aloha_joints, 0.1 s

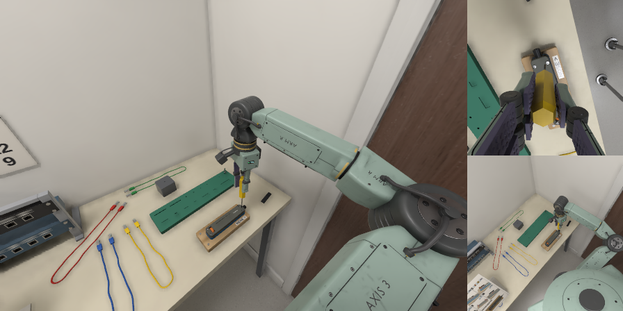R joints 82 104 -73 110 -70 100 -63, 624 -179 169, 1 0 -100, -100 -9 -1, 20. Torso joints 619. Base. Camera 240 -27 566, 79 -25 -57, -30 -95 0
[1.434, 1.822, -1.268, 1.923, -1.225, 1.751, -1.103, 0.17, 0.619, 0.000, 0.000, 0.000]

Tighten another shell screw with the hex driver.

[1.439, 1.822, -1.269, 1.930, -1.228, 1.753, -1.583, 0.00, 0.619, 0.000, 0.000, 0.000]
